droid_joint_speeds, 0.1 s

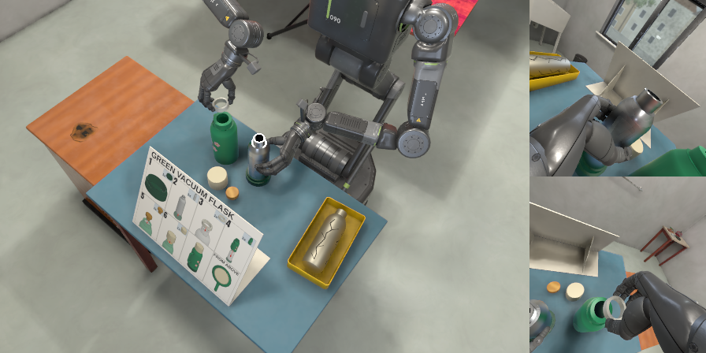R joints 107 41 -109 119 61 -84 113, 467 -165 989, 2 10 -100, 87 -50 -3, 39, tips 15 17 124, 21 71 126, 4 72 126, -13 63 121, -27 65 109. L joints 27 22 -72 104 135 65 -17, 472 -18 857, 68 -68 -28, -71 -70 -1, 59, tips 15 -10 124, 20 -83 125, 4 -84 125, -12 -84 122, -28 -81 109. Torso joints 309. Base. Camera 1032 419 1926, -42 -30 -86, -62 79 2

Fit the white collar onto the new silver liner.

[-0.02, -0.77, 0.20, -0.47, 0.35, -0.40, 0.24, 0.75, -0.004, -0.020, 0.010, -0.001, 0.011, 0.006, 0.001, 0.012, 0.002, 0.000, 0.000, 0.000, 0.000, 0.000, 0.000, -0.01, 0.00, 0.00, -0.02, -0.01, -0.01, 0.02, 0.54, 0.000, 0.000, 0.000, 0.000, 0.000, 0.000, 0.000, 0.000, 0.000, 0.000, 0.000, 0.000, 0.000, 0.000, 0.000, 0.006, 0.000, 0.000, 0.00]
